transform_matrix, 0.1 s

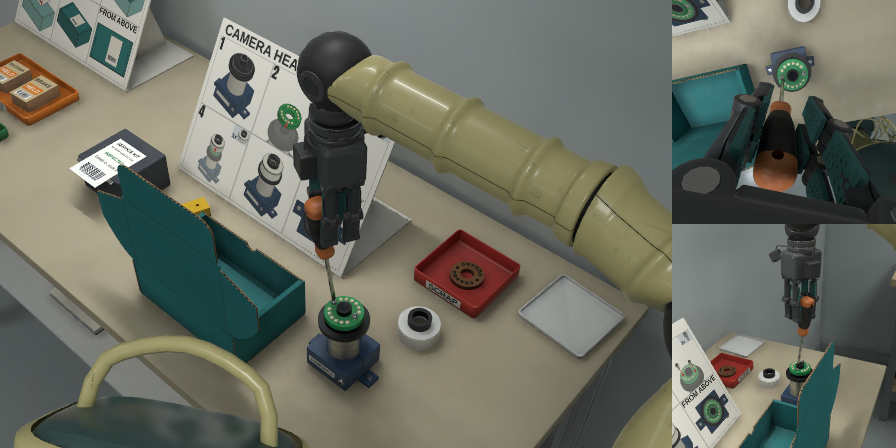R 600 217 1073, -1 0 -100, -61 -79 0, 32. Camera -58 -207 1832, 60 39 -70, 54 -84 1
matrix: 0.793 -0.610 -0.006 0.600 -0.610 -0.793 -0.001 0.217 -0.004 0.004 -1.000 1.073; gripper: 0.032

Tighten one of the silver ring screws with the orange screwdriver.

matrix: 0.983 -0.183 -0.005 0.600 -0.183 -0.983 -0.003 0.217 -0.004 0.004 -1.000 1.073; gripper: 0.023
